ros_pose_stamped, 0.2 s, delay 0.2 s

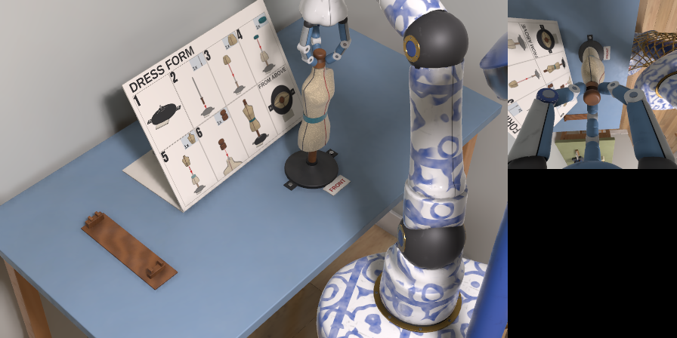R 361 -304 315, 0 3 -100, -56 83 2, 22, tips 0 -20 147, 16 9 147, -16 10 147. Base. Camera 7 972 1288, 26 -67 -70, -93 -36 0
pose: {position: {x: 0.3612, y: -0.3043, z: 0.3145}, orientation: {x: -0.293, y: 0.956, z: 0.013, w: 0.002}}
gripper: {position: 0.0219}
thumb: {thumb_x: 0.0000, thumb_y: -0.0195, thumb_z: 0.1471}
index: {index_x: 0.0161, index_y: 0.0091, index_z: 0.1467}
middle: {middle_x: -0.0163, middle_y: 0.0097, middle_z: 0.1471}
base: {forward: 0.0000, left: 0.0000, turn_left: 0.000}

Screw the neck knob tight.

pose: {position: {x: 0.3607, y: -0.3042, z: 0.3139}, orientation: {x: 0.032, y: 0.999, z: 0.012, w: -0.004}}
gripper: {position: 0.0040}
thumb: {thumb_x: 0.0000, thumb_y: -0.0136, thumb_z: 0.1448}
index: {index_x: 0.0084, index_y: 0.0046, index_z: 0.1440}
middle: {middle_x: -0.0093, middle_y: 0.0052, middle_z: 0.1436}
base: {forward: 0.0001, left: -0.0001, turn_left: 0.000}
